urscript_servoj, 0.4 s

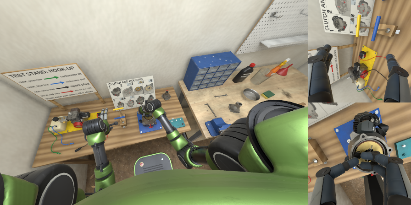R joints -22 -1 106 27 -74 124, 477 -21 972, 15 -4 -99, -26 -96 0, 2, tips 0 -10 130, 12 11 132, -12 7 130. L joints 4 -18 136 0 -108 0, 447 248 1077, 76 5 -64, -64 -5 -76, 126, tips 0 75 145, 12 -74 147, -12 -74 147. Torso joints 772. Base. Head -12 58. Camera 100 -13 1763, 52 -11 -85, -21 -98 0
servoj([-0.3851, -0.0208, 1.8583, 0.4773, -1.2957, 2.1636]) # right
rq_move(250) # right
set_thumb([0.000, -0.010, 0.130]) # right
set_index([0.012, 0.011, 0.132]) # right
set_middle([-0.012, 0.007, 0.130]) # right
servoj([0.0743, -0.3094, 2.3767, 0.0015, -1.8937, -0.0047]) # left
rq_move(0) # left
set_thumb([0.000, 0.075, 0.145]) # left
set_index([0.012, -0.074, 0.147]) # left
set_middle([-0.012, -0.074, 0.147]) # left
set_torso([0.772])
set_base([0.000, 0.000, 0.0000])
set_head([-0.2080, 1.0136])

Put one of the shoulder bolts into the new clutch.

servoj([-0.3839, -0.0233, 1.8541, 0.4791, -1.2895, 2.1591]) # right
rq_move(255) # right
set_thumb([0.000, -0.008, 0.128]) # right
set_index([0.012, 0.006, 0.129]) # right
set_middle([-0.012, 0.008, 0.130]) # right
